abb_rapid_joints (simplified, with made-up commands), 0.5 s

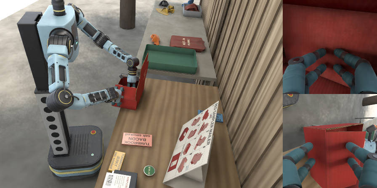R joints -5 62 -36 116 86 -33 -55, 356 -143 871, 25 71 -66, 24 62 75, 64, tips 19 -41 131, 19 39 131, -19 46 131, -19 -40 131. L joints 39 10 -62 67 53 -72 -59, 453 -16 802, -6 -30 -95, 21 93 -30, 14, tips 19 15 131, 19 -15 131, -19 -15 131, -19 15 131. Torso joints 793. Base. Camera 295 -1238 1770, 15 77 -62, 99 -14 6
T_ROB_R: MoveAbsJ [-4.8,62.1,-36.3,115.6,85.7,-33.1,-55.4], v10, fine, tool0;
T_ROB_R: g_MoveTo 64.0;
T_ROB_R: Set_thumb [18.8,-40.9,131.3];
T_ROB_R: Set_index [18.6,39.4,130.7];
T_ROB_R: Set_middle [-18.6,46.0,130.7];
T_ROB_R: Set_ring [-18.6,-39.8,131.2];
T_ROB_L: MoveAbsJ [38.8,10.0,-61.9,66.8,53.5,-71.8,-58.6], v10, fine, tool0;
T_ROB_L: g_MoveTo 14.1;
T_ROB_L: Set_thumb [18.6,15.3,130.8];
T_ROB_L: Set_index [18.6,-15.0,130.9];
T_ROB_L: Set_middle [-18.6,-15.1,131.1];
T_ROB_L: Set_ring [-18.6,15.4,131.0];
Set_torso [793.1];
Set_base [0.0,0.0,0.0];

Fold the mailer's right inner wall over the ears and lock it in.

T_ROB_R: MoveAbsJ [14.5,45.8,-50.0,113.9,45.7,-68.6,-18.8], v200, fine, tool0;
T_ROB_R: g_MoveTo 52.6;
T_ROB_R: Set_thumb [18.8,-34.0,131.2];
T_ROB_R: Set_index [18.6,35.7,131.2];
T_ROB_R: Set_middle [-18.6,34.2,131.7];
T_ROB_R: Set_ring [-18.6,-34.1,131.1];
T_ROB_L: MoveAbsJ [38.4,9.7,-61.9,65.3,53.7,-70.8,-59.7], v20, fine, tool0;
T_ROB_L: g_MoveTo 25.7;
T_ROB_L: Set_thumb [18.6,26.9,133.8];
T_ROB_L: Set_index [18.6,-15.4,131.0];
T_ROB_L: Set_middle [-18.6,-15.4,131.2];
T_ROB_L: Set_ring [-18.6,18.3,132.4];
Set_torso [792.3];
Set_base [-0.1,-0.1,0.0];
